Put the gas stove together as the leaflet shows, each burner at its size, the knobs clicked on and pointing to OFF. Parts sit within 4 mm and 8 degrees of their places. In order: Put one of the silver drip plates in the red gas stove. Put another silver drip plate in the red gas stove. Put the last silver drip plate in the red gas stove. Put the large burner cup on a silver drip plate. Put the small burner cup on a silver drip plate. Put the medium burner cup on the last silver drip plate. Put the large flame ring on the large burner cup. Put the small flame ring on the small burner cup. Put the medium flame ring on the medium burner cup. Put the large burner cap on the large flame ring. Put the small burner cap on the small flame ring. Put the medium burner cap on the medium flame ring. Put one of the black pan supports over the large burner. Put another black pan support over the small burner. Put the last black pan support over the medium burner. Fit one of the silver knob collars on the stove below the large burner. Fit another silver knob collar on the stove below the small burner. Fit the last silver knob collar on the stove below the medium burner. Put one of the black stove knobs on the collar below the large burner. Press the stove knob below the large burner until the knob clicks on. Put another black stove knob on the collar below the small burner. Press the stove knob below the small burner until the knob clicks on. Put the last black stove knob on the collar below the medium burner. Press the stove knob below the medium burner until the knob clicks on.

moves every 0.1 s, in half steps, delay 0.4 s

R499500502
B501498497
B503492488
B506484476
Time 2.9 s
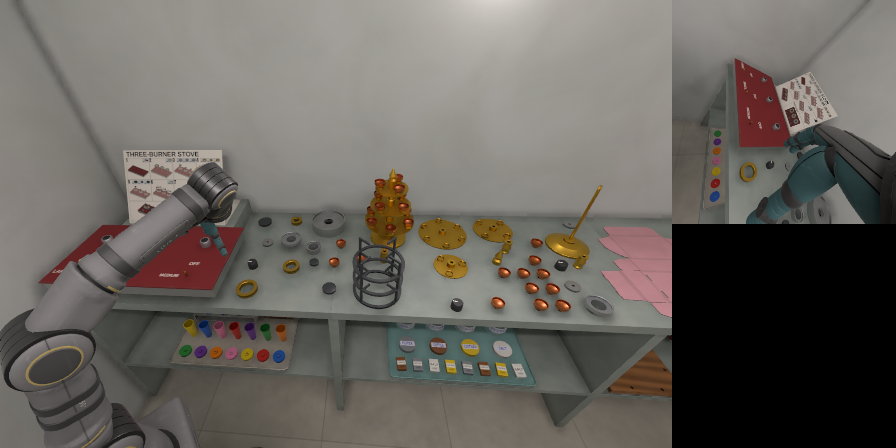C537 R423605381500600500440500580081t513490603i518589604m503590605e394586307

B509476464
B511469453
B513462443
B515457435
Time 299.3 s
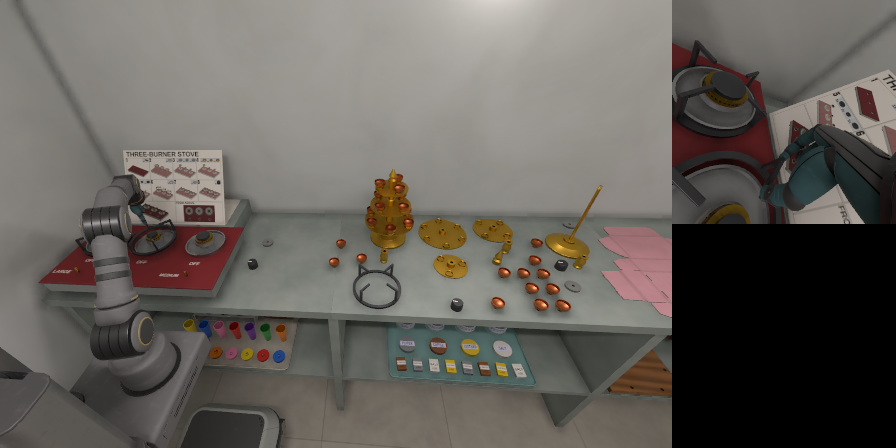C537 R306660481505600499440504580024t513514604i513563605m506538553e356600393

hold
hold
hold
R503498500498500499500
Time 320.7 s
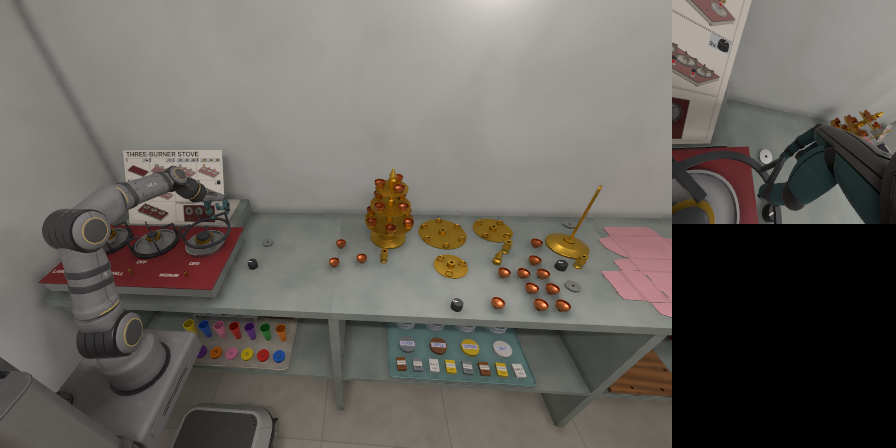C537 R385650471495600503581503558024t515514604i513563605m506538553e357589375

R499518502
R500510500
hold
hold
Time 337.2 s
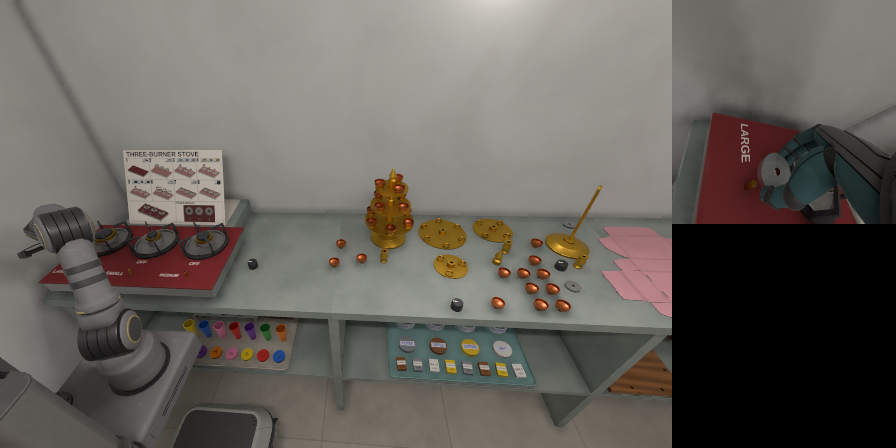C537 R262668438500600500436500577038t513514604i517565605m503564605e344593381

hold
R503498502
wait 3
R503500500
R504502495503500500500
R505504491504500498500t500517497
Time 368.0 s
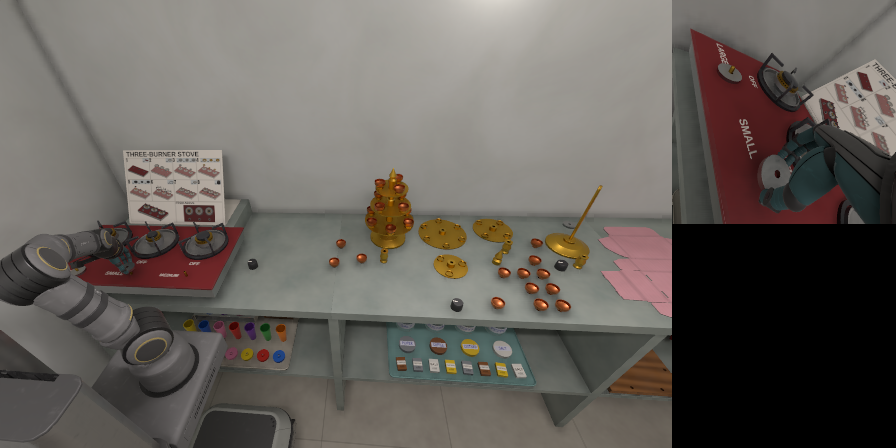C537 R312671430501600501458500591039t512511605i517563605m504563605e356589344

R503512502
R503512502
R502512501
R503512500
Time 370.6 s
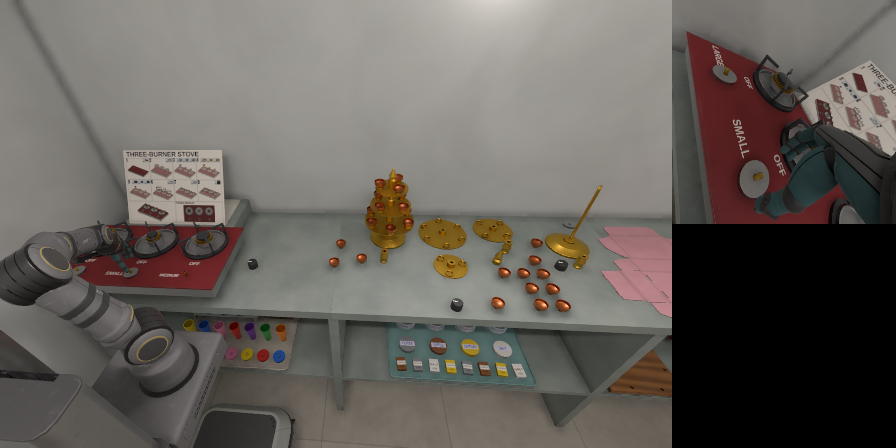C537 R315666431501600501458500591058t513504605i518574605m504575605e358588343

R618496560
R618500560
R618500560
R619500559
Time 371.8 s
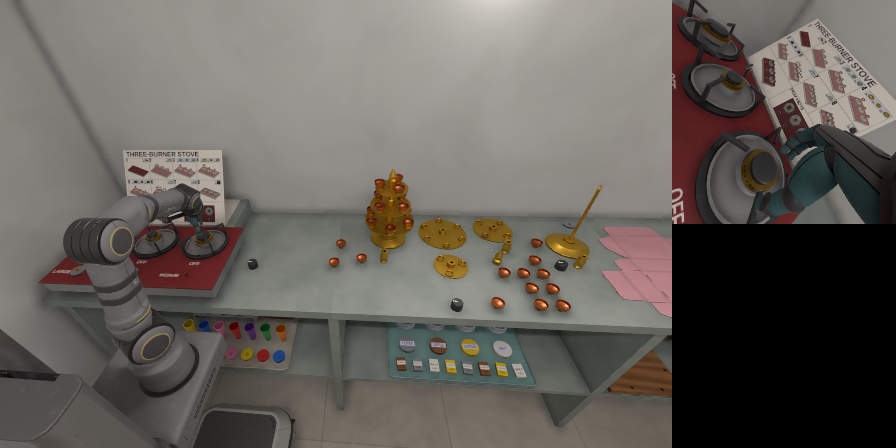C537 R372656461501600500458500591058t513504605i518575605m504575605e380586363

R614500558
R613500557
R601500553
R587500544
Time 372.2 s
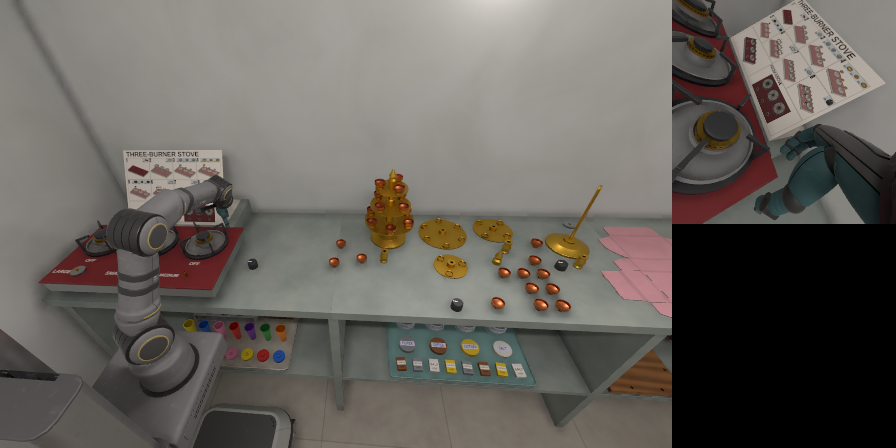C537 R393656471501600500458500591058t513504605i518575605m504575605e392591374

R566500533
R547500524
R529500515
hold
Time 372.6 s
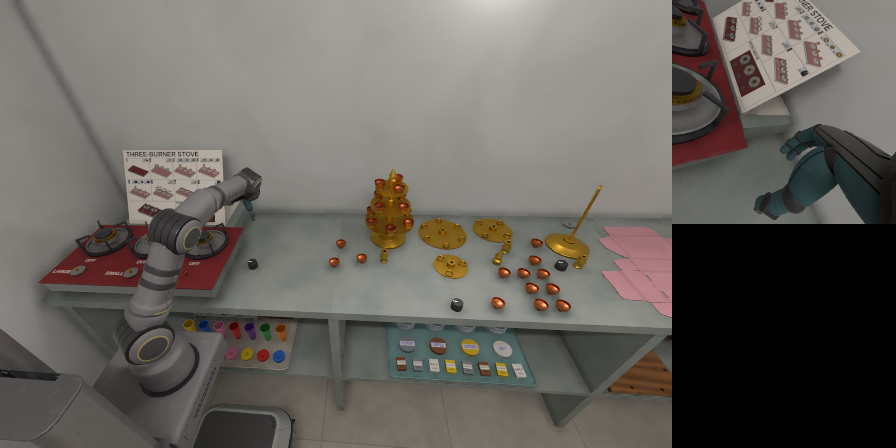C537 R413656482501600500458500591058t513504605i518575605m504575605e402601385

R505498504
R502498501
hold
hold
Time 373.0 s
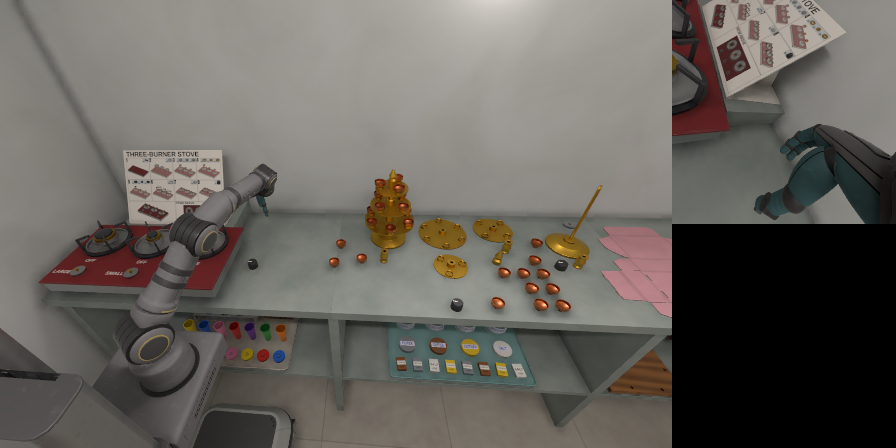C537 R423656486501600500458500591058t513504605i518575605m504575605e407608391

hold
R500498500
R498498499
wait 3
B499500500
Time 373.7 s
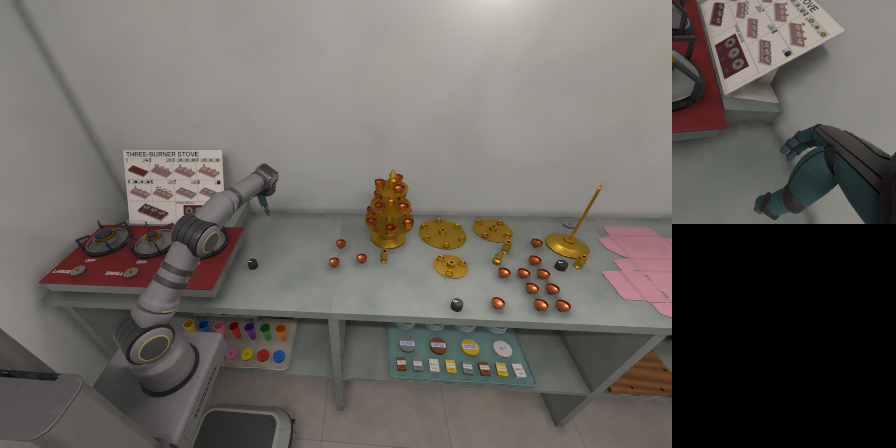C537 R423656487501600500458500591058t513504605i518575605m504575605e407609392

B492496500
B480490500
B466483500
B456478501
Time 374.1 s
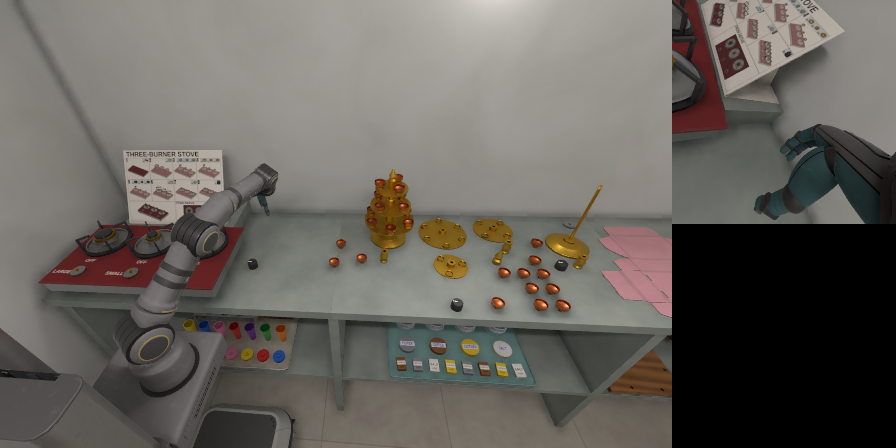C537 R423656487501600500458500591058t513504605i518575605m504575605e407608391

B450475501
B450475501
B454477501
B462481500
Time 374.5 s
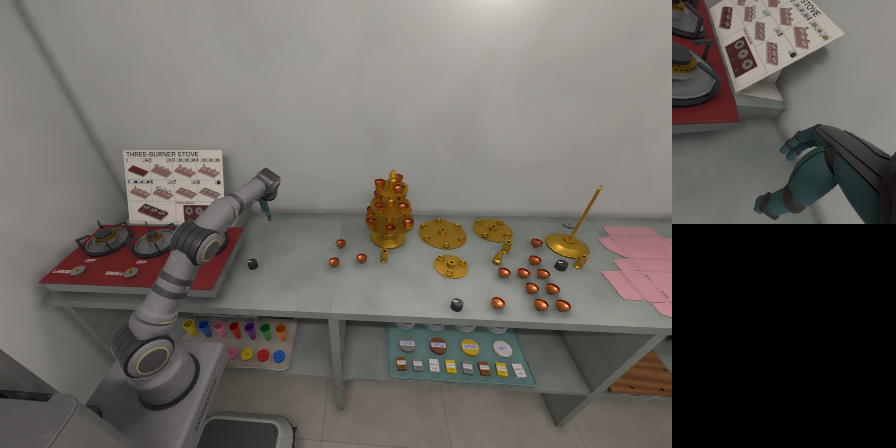C537 R427656476501600500458500591058t513504605i518575605m504575605e410608383

B474487500
B488494500
B498497500
B502496500
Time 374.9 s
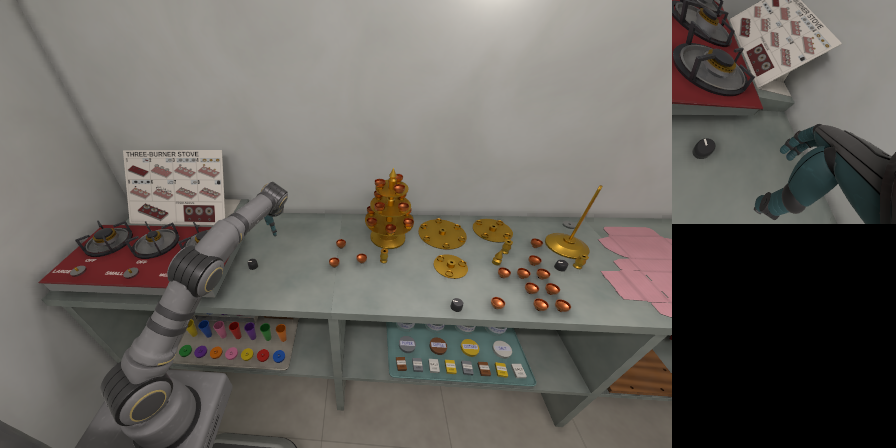C537 R436656452501600501458500591058t513504605i518575605m504575605e420608357

B501491500
B500486500
B500482500
B500478500
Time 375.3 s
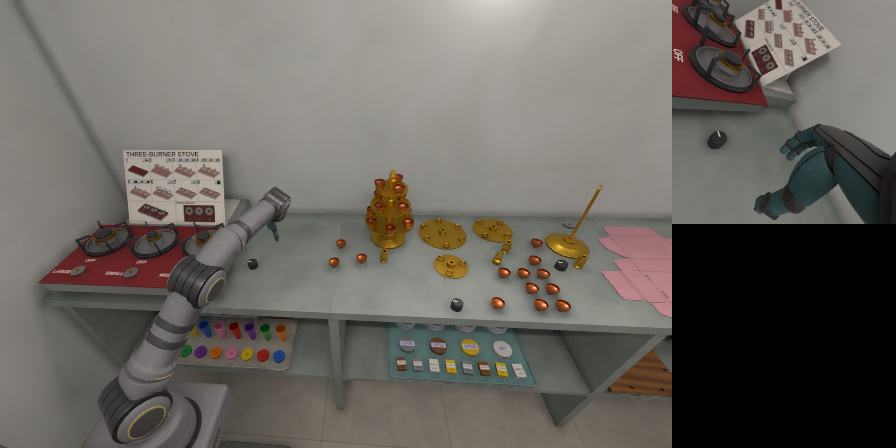C537 R437656450501600500458500591058t513504605i518575605m504575605e421609354

B500474500
B500470500
B500466500
B500462500
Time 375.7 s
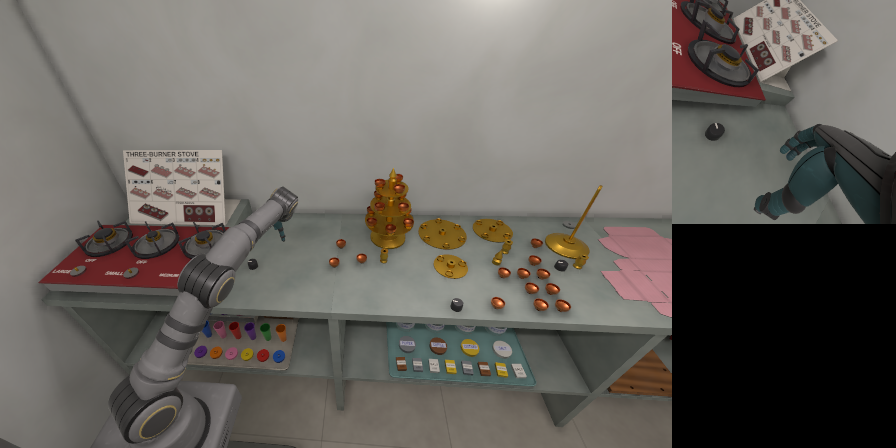C537 R444656449501600500458500591058t513504605i518575605m504575605e427608354

B500459500
B500456500
B501452500
B501449500
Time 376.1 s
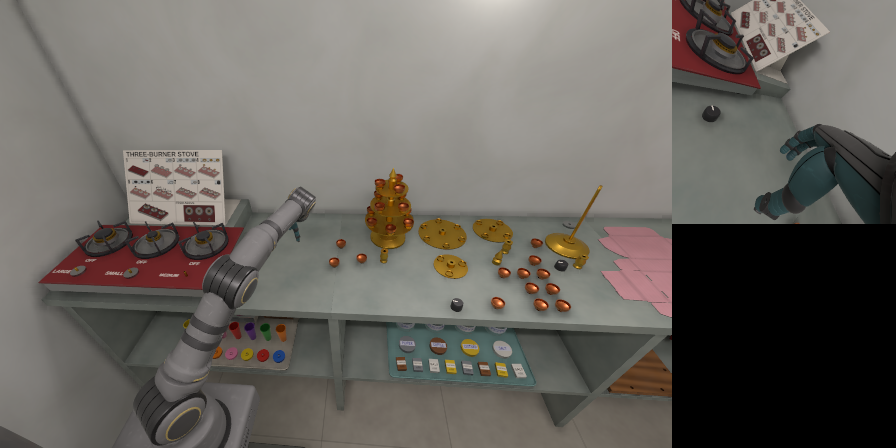C537 R457656448501600500458500591058t513504605i518575605m504575605e439608353

B500446500
B500443500
B500440500
B500438500
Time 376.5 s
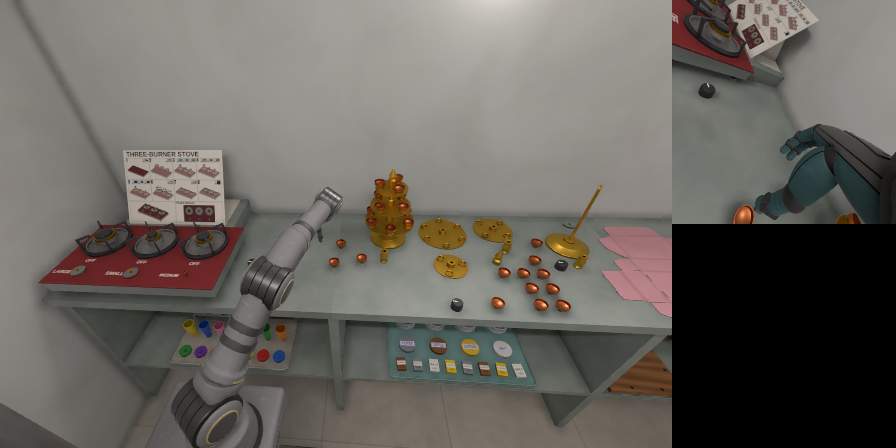C537 R477656446501600500458500591058t513504605i518575605m504575605e458608351

B501435500
B501433500
B500431500
B500430500
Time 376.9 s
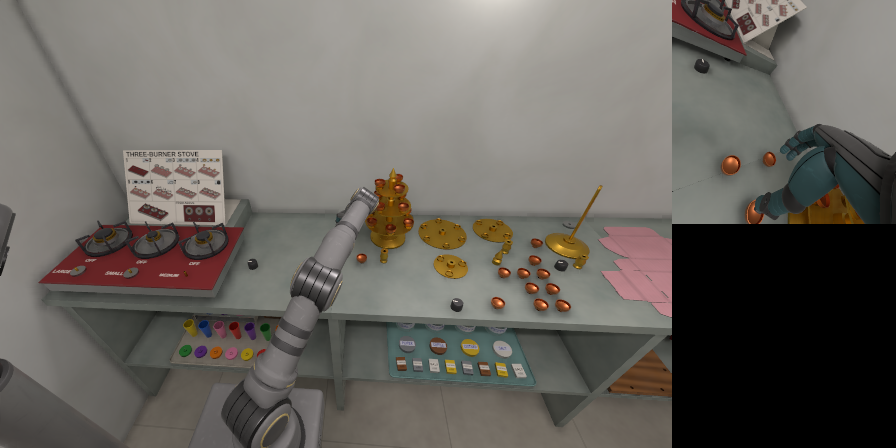C537 R502656444501600500458500591058t513504605i518575605m504575605e483608349

B500428500
B501427500
B501425500
B501424500
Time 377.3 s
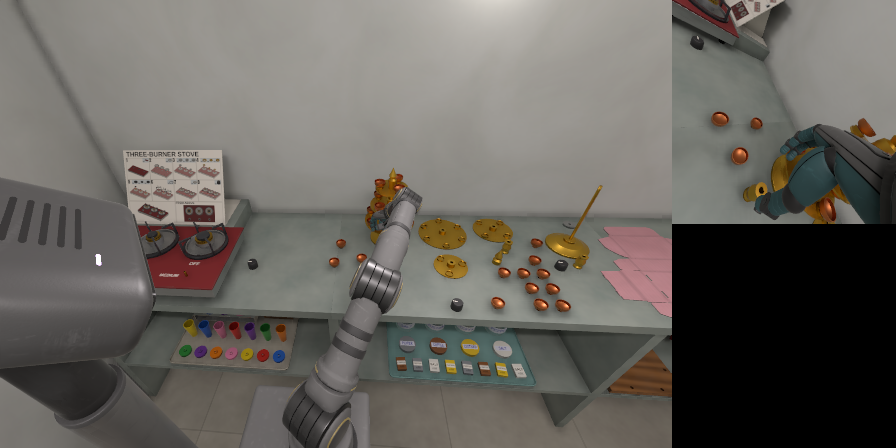C537 R531656442501600500458500591058t513504605i518575605m504575605e511608347

B500424500
B500424500
B500424500
B500423500
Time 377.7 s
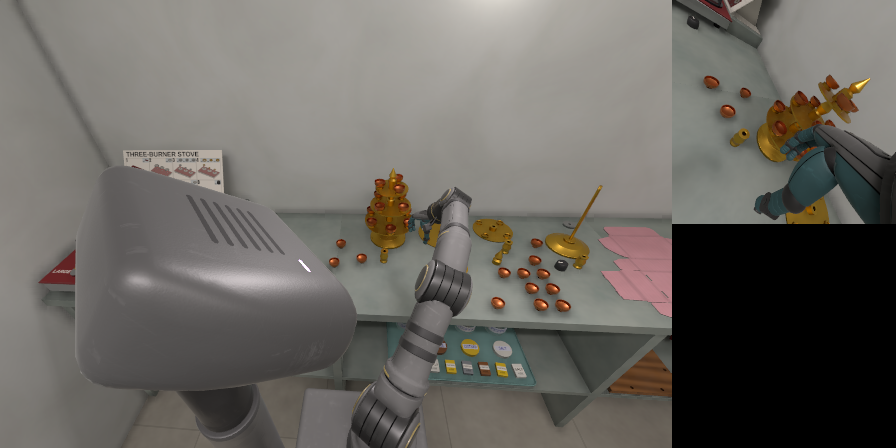C537 R562656439501600500458500591058t513504605i518575605m504575605e543608344

B501423500
B501424500
B500425500
B500426500
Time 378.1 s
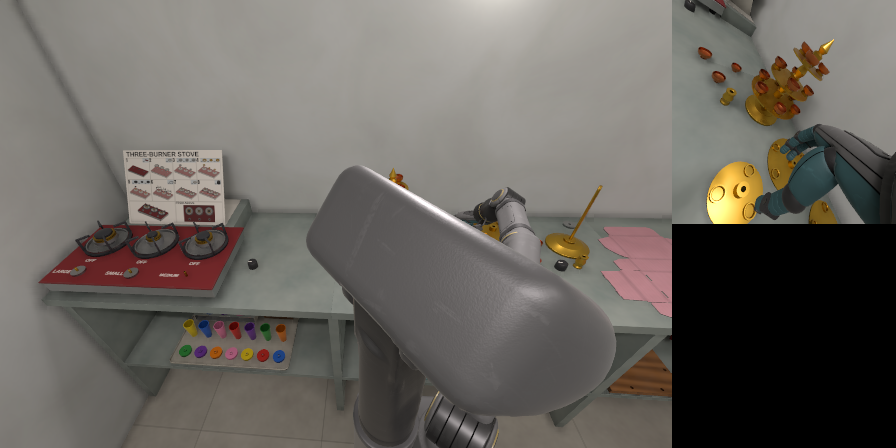C537 R595656436501600500458500591058t513504605i518575605m504575605e575608341

B500427500
B501429500
B501430500
B500432500
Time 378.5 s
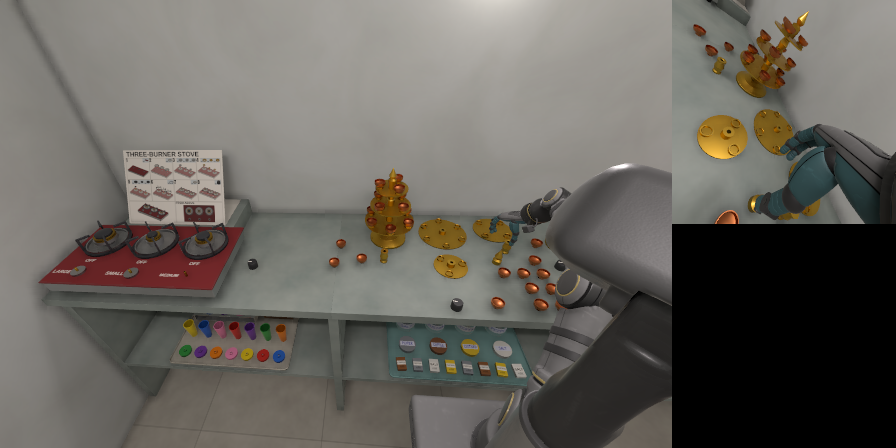C537 R628656433501600500458500591058t513504605i518575605m504575605e608608338

B500434500
B500437500
B501439500
B501441500
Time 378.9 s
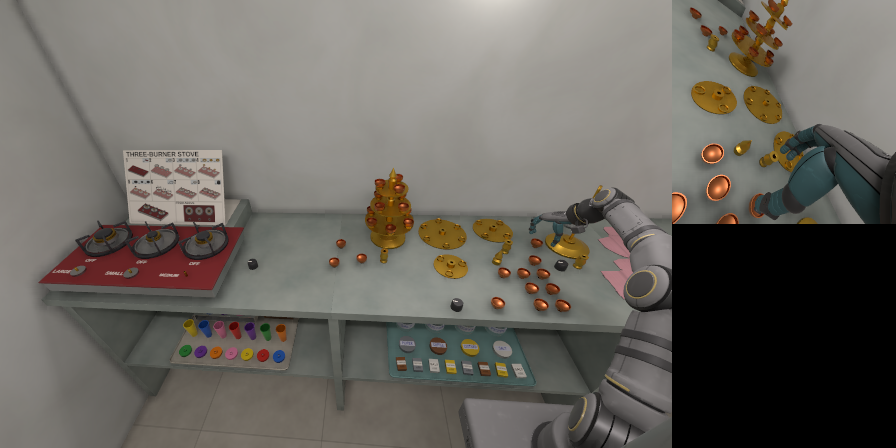C537 R659656431501600500458500591058t513504605i518575605m504575605e639608336

B500444500
B500447500
B500450500
B500453500
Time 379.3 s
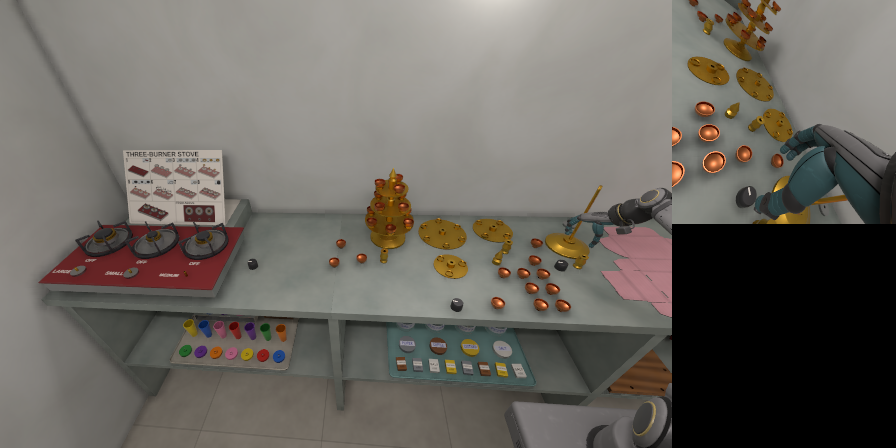C537 R686656428501600500458500591058t513504605i518575605m504575605e667608333

B500457500
B500460500
B500464500
B501468500
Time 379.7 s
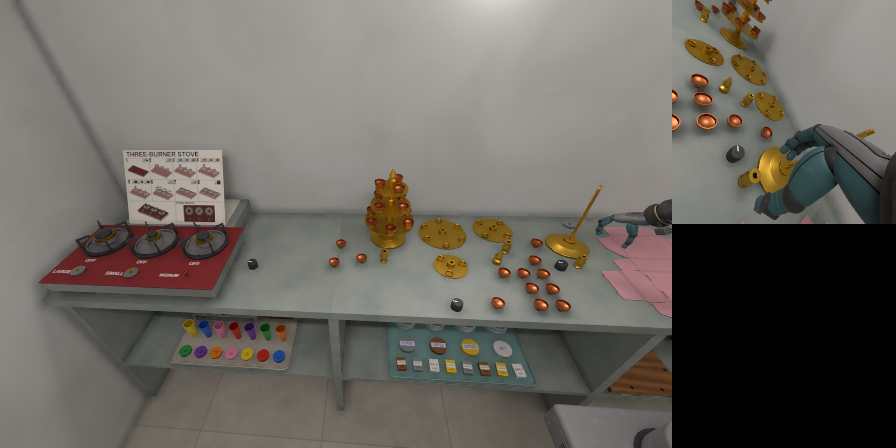C537 R708656426501600500458500591058t513504605i518575605m504575605e690608331

B501472500
B500476500
B500479500
B500483500
